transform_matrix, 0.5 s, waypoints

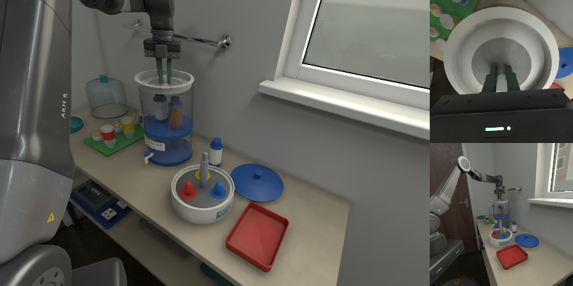R 362 567 1059, 0 0 -100, 94 -34 0, 17. Base. Camera 230 -166 1297, 35 76 -55, 93 -37 8
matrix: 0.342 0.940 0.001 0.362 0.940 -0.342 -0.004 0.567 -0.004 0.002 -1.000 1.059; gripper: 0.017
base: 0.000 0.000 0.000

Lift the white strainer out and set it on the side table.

matrix: 0.306 0.952 0.000 0.244 0.952 -0.306 0.000 0.412 0.000 0.000 -1.000 1.074; gripper: 0.000
